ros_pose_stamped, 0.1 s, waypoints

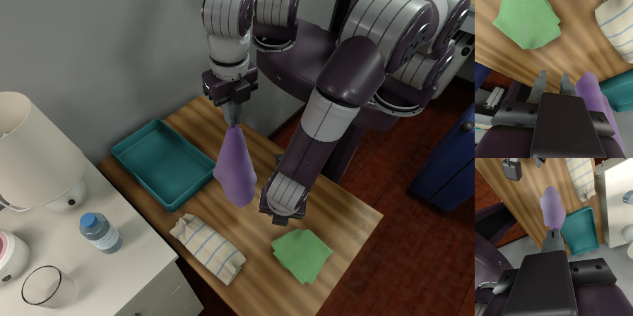R 400 -36 352, 0 -1 -100, 97 -25 0, 2. L 410 126 141, -23 -15 -96, 52 -85 1, 31. Base. Camera 706 275 790, -43 -42 -80, -68 73 -2
right_pose: {position: {x: 0.3996, y: -0.0359, z: 0.3522}, orientation: {x: 0.791, y: 0.611, z: -0.004, w: 0.002}}
right_gripper: {position: 0.0023}
left_pose: {position: {x: 0.4103, y: 0.1264, z: 0.1410}, orientation: {x: 0.953, y: 0.269, z: -0.132, w: 0.040}}
left_gripper: {position: 0.0306}
base: {forward: 0.0000, left: 0.0000, turn_left: 0.000}

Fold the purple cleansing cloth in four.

right_pose: {position: {x: 0.4025, y: -0.0360, z: 0.3522}, orientation: {x: 0.855, y: 0.519, z: -0.004, w: 0.001}}
right_gripper: {position: 0.0018}
left_pose: {position: {x: 0.4115, y: 0.1221, z: 0.1410}, orientation: {x: 0.936, y: 0.312, z: -0.153, w: 0.057}}
base: {forward: 0.0008, left: 0.0002, turn_left: 0.001}
